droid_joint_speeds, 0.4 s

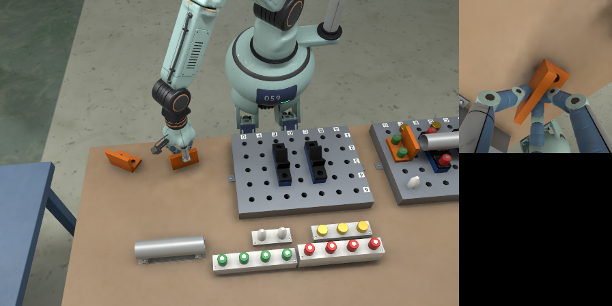R joints 45 33 110 9 32 112, 317 -338 54, 0 -1 -100, -96 -27 0, 6, tips 0 -15 146, 5 7 144, -6 7 143. Torso joints 282. Base. Camera 988 -241 961, -59 4 -81, 11 99 -3

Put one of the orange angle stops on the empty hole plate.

[-0.01, -0.06, 0.01, -0.01, 0.05, -0.09, 0.92, 0.000, 0.000, 0.000, 0.005, -0.006, 0.005, -0.007, -0.004, 0.006, 0.000, 0.000, 0.000, 0.000]
